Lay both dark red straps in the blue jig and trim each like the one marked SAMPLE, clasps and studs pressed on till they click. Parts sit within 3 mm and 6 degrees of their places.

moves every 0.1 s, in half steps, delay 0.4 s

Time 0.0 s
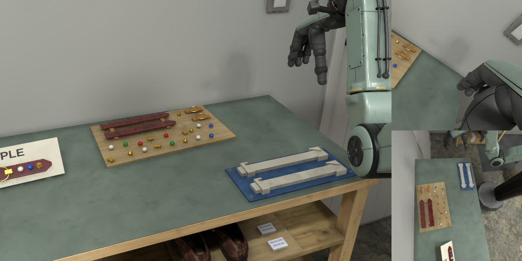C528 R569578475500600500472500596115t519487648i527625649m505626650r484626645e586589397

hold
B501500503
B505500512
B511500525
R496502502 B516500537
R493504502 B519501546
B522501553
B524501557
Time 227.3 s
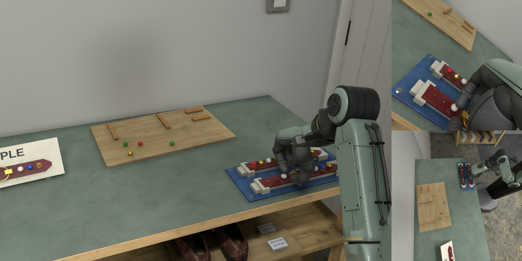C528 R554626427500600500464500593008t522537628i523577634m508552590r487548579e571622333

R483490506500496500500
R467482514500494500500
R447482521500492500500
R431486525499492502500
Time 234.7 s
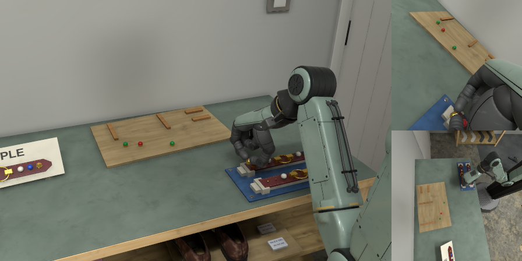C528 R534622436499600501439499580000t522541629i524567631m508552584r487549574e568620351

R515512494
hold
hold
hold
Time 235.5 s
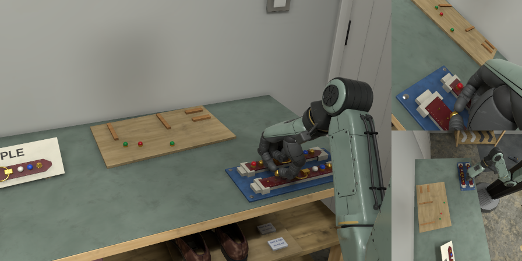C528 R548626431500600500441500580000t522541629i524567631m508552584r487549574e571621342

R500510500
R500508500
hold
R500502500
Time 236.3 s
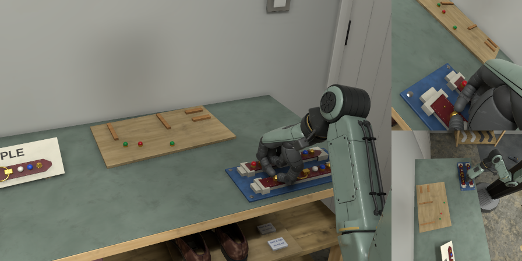C528 R547630431500600500441500581000t522541629i525567631m508552584r487549574e571622339

Rt500499500i500501500
hold
Rt500498500i500502500
hold
Rt500496500i499504500
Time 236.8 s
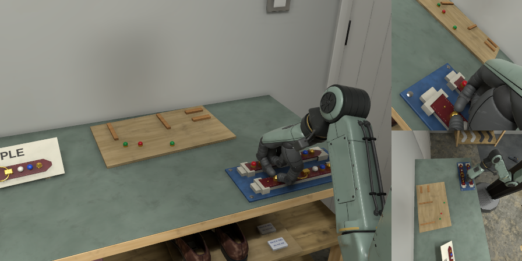C528 R547630431500600500441500581000t522541629i525567631m508552584r487549574e571622339

Rt500495500i499507500m500500502r500500502
Rt500497500m500500503r500499504
Rt501500500r500499504
R500498500m500500503r500499503
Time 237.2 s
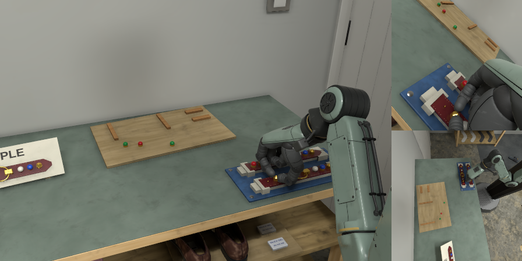C528 R547630431500600500441500581002t522539629i525569631m508552584r487549574e571622339

R500490500m500500503r500500502
R501484498
R508486490
R511490484
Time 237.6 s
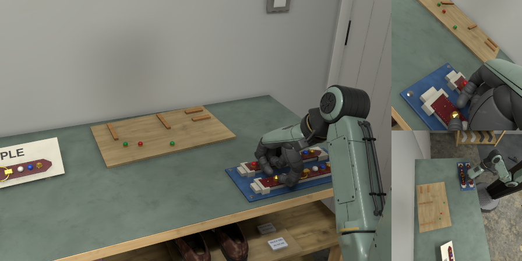C528 R547630431500600500441500581008t522536629i524575631m508552586r487548578e571622339

R513494480
R514500483
R508504490
R502508497
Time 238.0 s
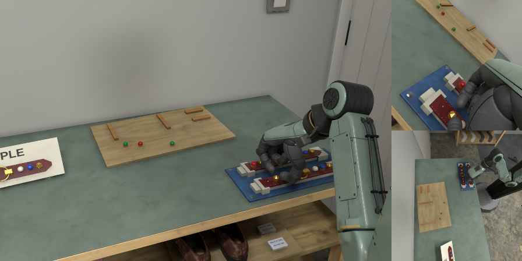C528 R548627429500600500441500581008t523537629i524576631m508552589r487548579e571621339

R500514500
R500518500
R501522498
R501524498
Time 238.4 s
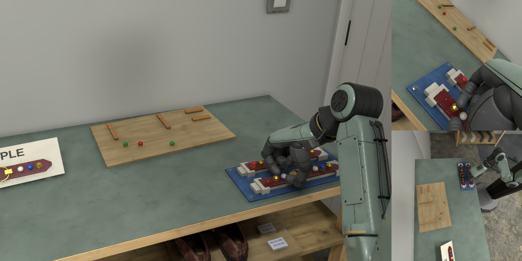C528 R550627426499600500441499581008t523537629i524576631m508552589r487548579e571622336

R503524499i499502503
R501520498i499503505
R502506497
R504494497i499505506
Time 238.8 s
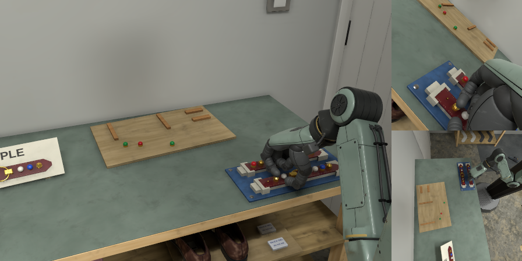C528 R550629427499600502441498580007t523537629i524574628m508552589r487548579e571621335

R502482501i499504505
R501474503i499504504
R500480500i499500500
Ri500498498
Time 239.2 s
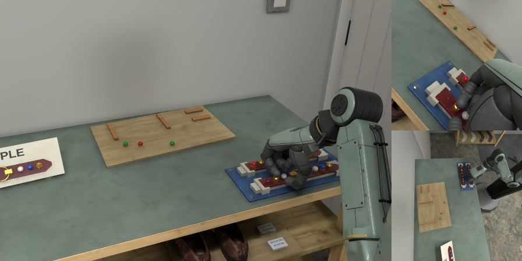C528 R550628426499600501441498580007t523537629i524574629m508552589r487548579e571622334

Ri501497497
hold
R496498503i500499499
R486490508500502500500
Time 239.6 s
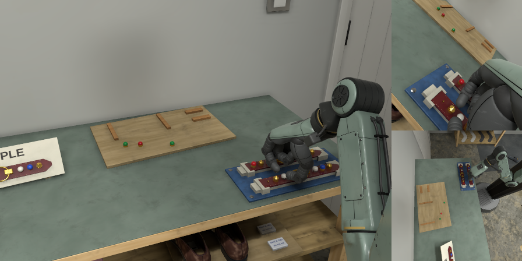C528 R551625426500600500441500581009t523537629i523578633m508552589r487548579e571622338

R471482516500506500500
R451482526500506500500
R438486534500506500500
R426490541500506500500
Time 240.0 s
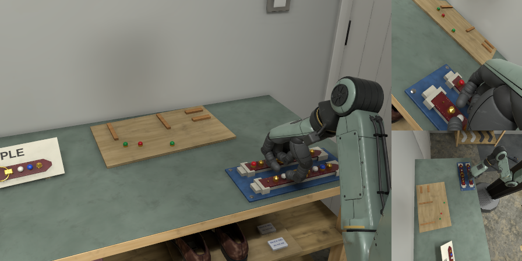C528 R550624427500600500441500581008t523537629i524576631m508552589r487548579e571622339

R416492547500506500500
R412494547502506501500
R411494549502506501500
R411496549502506501500
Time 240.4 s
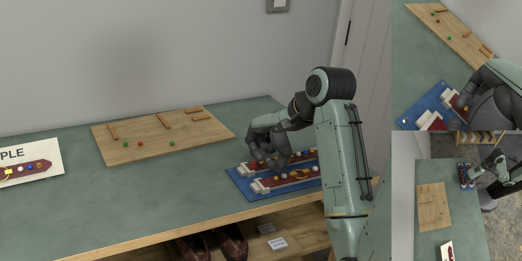C528 R539621433500600500445500583008t523537629i523576631m508552589r487548579e570621346

R411498549502506501500
R411502549501506503500
R412502547501506503500
R411504549502508501500
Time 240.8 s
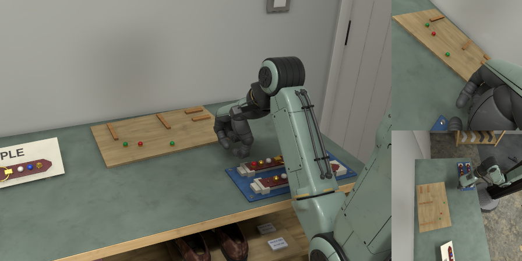C528 R519619444501600499449501586008t523537629i523576631m508552589r487548579e563619359

R411506549502508501500
R411508549503506502500
R414510548503506502500
R416512547502506501500
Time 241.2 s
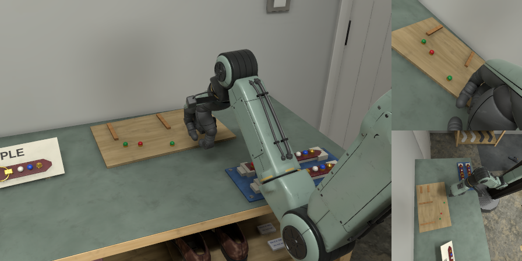C528 R499620454501600499453501588008t523537629i523576631m508552589r487548579e553614370

R420514545502506501500
R430518539503506502500
R443522532503506502500
R462524522501506503500
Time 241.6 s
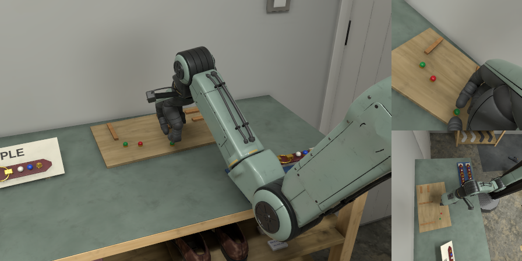C528 R480621465501600499458501591008t523537629i523576631m508552589r487548579e541608379

R479522513
R492516507502502501500
hold
R502500501
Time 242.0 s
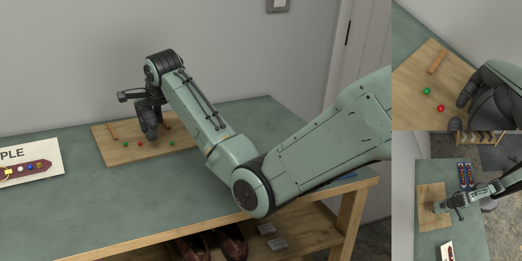C528 R465626473501600499462501593008t523537629i523576631m508552589r487548579e532600385

R502500501502500501500
hold
R500502500
R492508498
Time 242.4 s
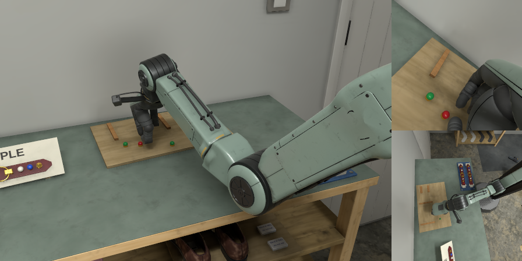C528 R463628474501600499464501593008t523537629i523576631m508552589r487548579e530599386

R487516495
R489520496
R494520499
R498516499
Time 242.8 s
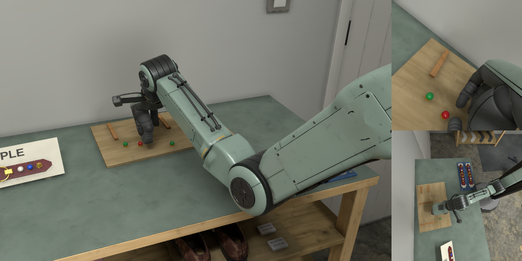C528 R463628474500600500464500593008t523537629i523576631m508552589r487548579e530600385

R501512498
R500508500
hold
hold
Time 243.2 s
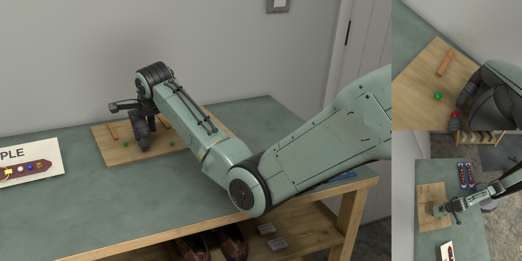C528 R461633474500600500464500593008t523537629i523576631m508552589r487548579e530600385

Ri500499500
Rt500504500i501495500
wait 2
Rt499503500i500496501
Ri500496501
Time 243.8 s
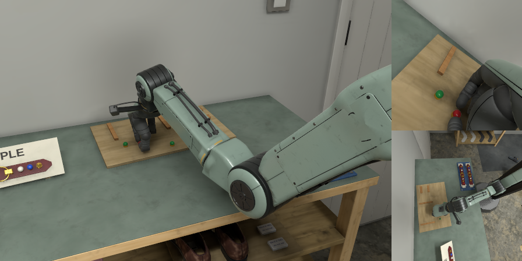C528 R461634474500600500464500593007t523537629i524575630m508552589r487548579e530600384

Rt500498500i500500501
Rt501499499i500500499m500500499r500500499
Rm500500497r500500497
Rt500503499i500497499m500500496
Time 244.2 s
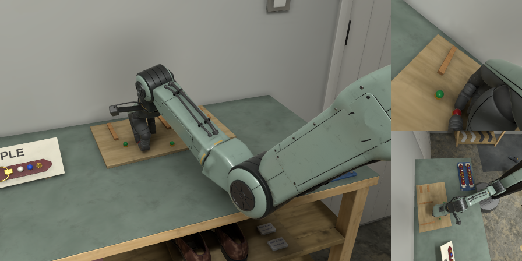C528 R461634474500600500464500593001t522541629i524570631m508552589r487548579e530600384

R500500500r500500497
Rm500500497r500501497
R500498500
R500496500
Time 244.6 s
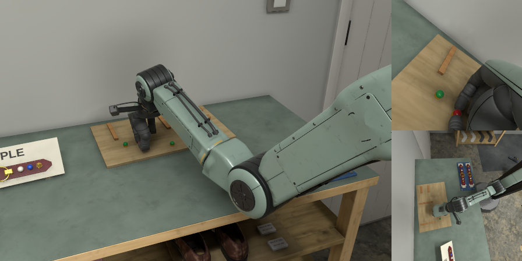C528 R461634474500600500464500593002t523540628i525569630m508552587r487549578e530600384

R500496500
R500496500
hold
hold
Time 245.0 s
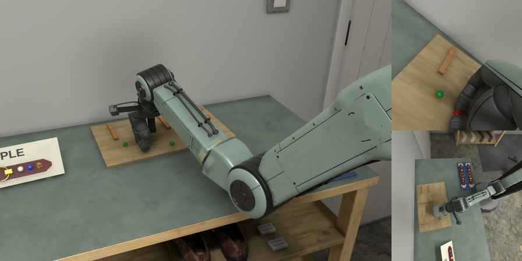C528 R461634473500600500464500593000t522541629i524568630m508552584r487549574e530600384

hold
R503486499
R509472496
R527468485
R547472473
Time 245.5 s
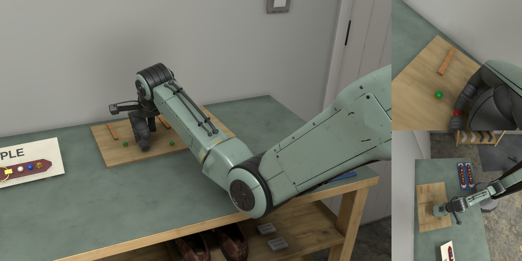C528 R461633473500600500463500593000t522541629i524568630m508552584r487549574e530600384

R565476465r500500501
R578480459m500500501
R585484454
R589488451
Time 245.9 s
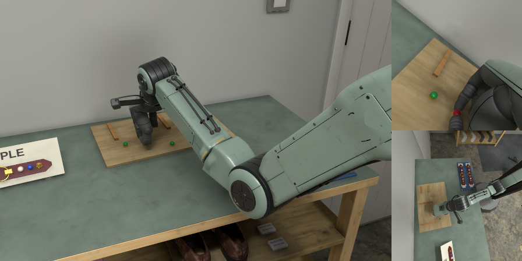C528 R464628472500600500464500593000t522541629i524568630m508552584r487549574e531601384

R591492452
R591496452
R591498452
R592498450
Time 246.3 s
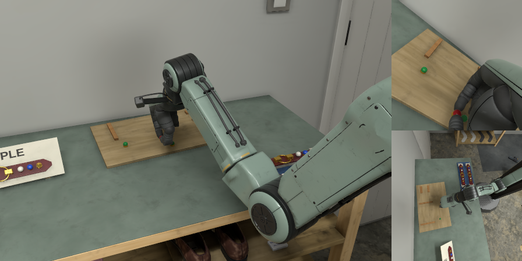C528 R480624463499600501464499593000t522541629i524568630m508552584r487549575e541609376

R592500450
R589502451
R591504452
R591506452
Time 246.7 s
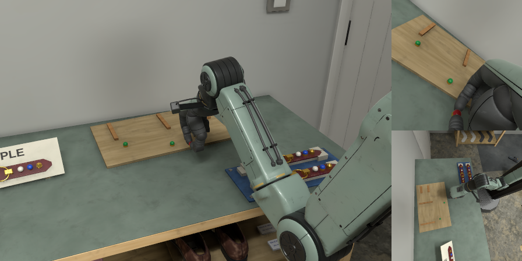C528 R500622453499600501463499593000t522541629i524568630m508552584r487549575e552615366

R588508453
R582510456
R570512461
R556514469
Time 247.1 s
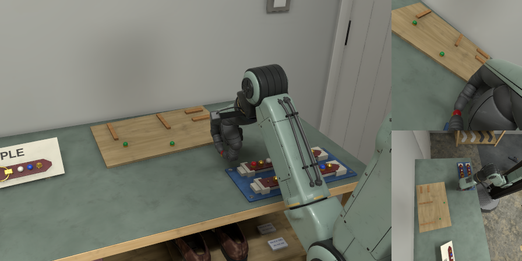C528 R517622443499600501463499593000t522541629i524568630m508552584r487549575e563620354

R539516479
R526518487
R513512493
hold
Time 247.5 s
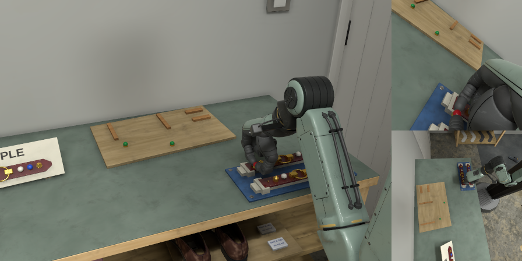C528 R537624432499600501463499593000t522541629i524568630m508552584r487549575e570621341

hold
hold
R498508499
R495516497
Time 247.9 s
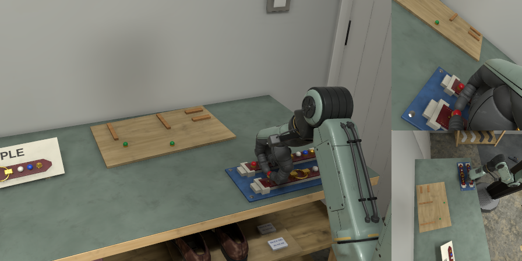C528 R544627429500600500463500593000t522541629i524568630m508552584r487549575e571622335

R497518498
R498514499
R500506500
hold
hold
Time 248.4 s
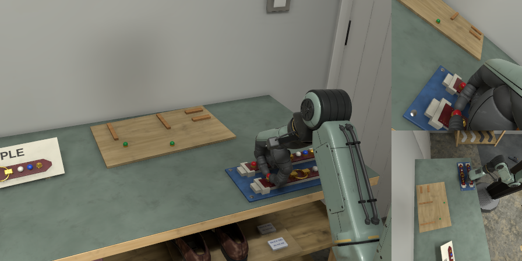C528 R543629428500600500463500593000t522541629i524568630m508552584r487549575e572621333

hold
Rt500501500i500499500
Rt499500500i500499500
Rt500499500i500501500
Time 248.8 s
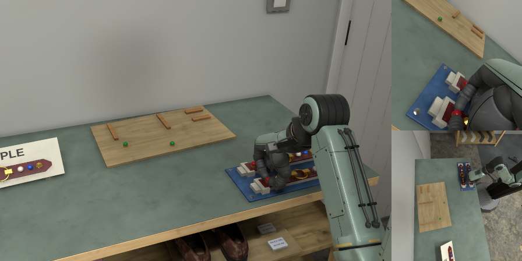C528 R543631428500600500463500593000t522541629i524568630m508552584r487549575e572621332

hold
Rt501499500i500502500
Rt501498500
Rt500495500i499504500
Rt500496500i499505500m500500501r500500501
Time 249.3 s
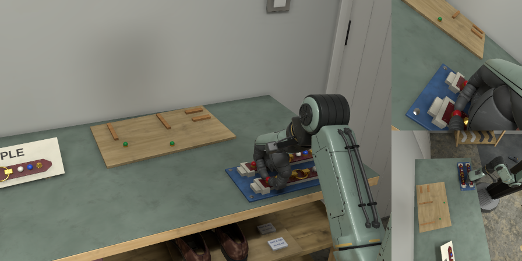C528 R543631428500600500463500593002t521540629i524569631m508552585r487549575e572621332

Rt500499500m500500503r500499503
Ri500503500r500499504
R500496500m500500503
R500488500m500500502
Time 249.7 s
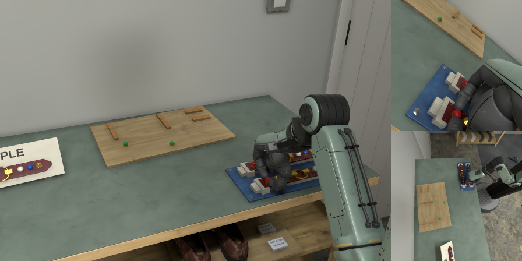C528 R543631428500600500463500593006t522537629i524572631m508552585r487549575e572621332

R503482495m500500502r500500501
R506482485
R509488480
R510496478
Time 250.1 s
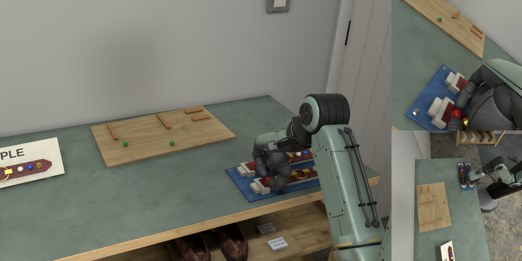C528 R543630428500600500463500593008t522537629i524576631m508552588r487548579e572621332

R506502485
R501506494
R499512497
R500516500
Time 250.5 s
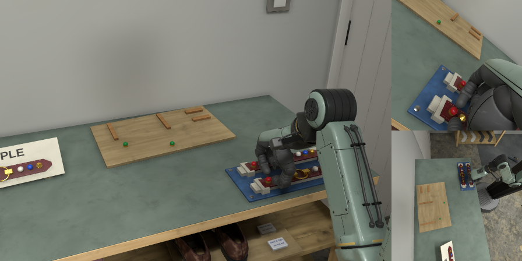C528 R544627425500600500464500593008t522537629i524576631m508552589r487548580e572621332

R500520500
R501524498
R501524498i499502503
hold
